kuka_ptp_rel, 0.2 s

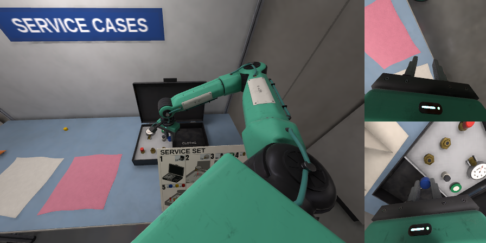R joints 100 57 -116 118 -94 72 -48, 494 -281 131, 0 -1 -100, 94 33 -1, 26. L joints 113 62 -120 109 -83 77 -119, 546 358 210, 1 0 -100, -30 95 0, 40. Torso joints 717. Base. Head -40 43. Camera 119 -53 663, 56 -47 -68, -64 -76 0

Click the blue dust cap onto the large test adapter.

R: PTP_REL {A1 -1.95, A2 -4.82, A3 0.85, A4 -1.30, A5 -0.57, A6 -0.54, A7 5.90}
R: GRIP(18.6)
